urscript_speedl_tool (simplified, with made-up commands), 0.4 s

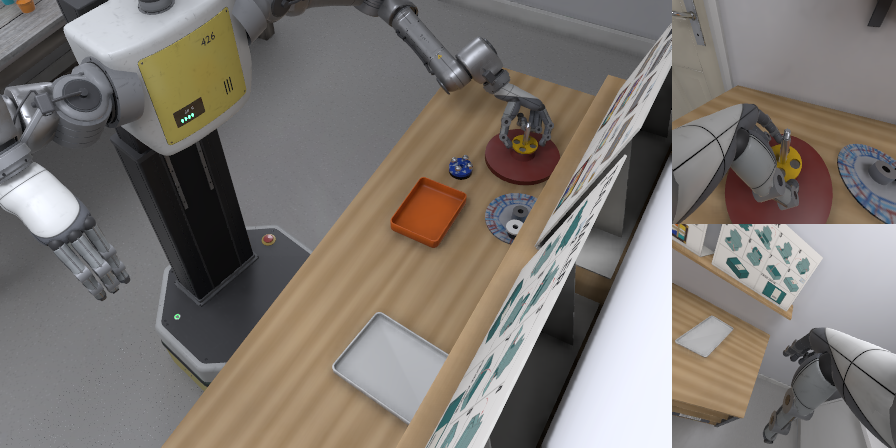R -379 691 512, 0 100 0, 73 0 -68, 104, tips 9 -10 133, 25 112 135, 7 113 135, -11 113 131. L 371 1129 1109, 1 78 -63, -100 -3 -5, 40, tips 13 -11 129, 16 -89 130, 7 -47 74, -11 -46 65. Base. Camera 1187, -6 78 62, 100 7 0

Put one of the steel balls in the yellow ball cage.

right: speedl(in_tool([0.000, 0.000, 0.000, 0.00, 0.00, 0.00]), a=5)
right: rq_move(0)
right: set_thumb([0.000, 0.000, 0.000])
right: set_index([0.000, 0.000, 0.000])
right: set_middle([0.000, 0.000, 0.000])
right: set_ring([0.000, 0.000, 0.000])
left: speedl(in_tool([0.015, 0.000, -0.021, 0.00, 0.00, 0.00]), a=5)
left: rq_move(158)
left: set_thumb([0.000, 0.000, 0.000])
left: set_index([0.000, 0.000, 0.000])
left: set_middle([0.000, 0.000, 0.010])
left: set_ring([0.000, 0.006, 0.010])
set_base([0.000, 0.000, 0.000])
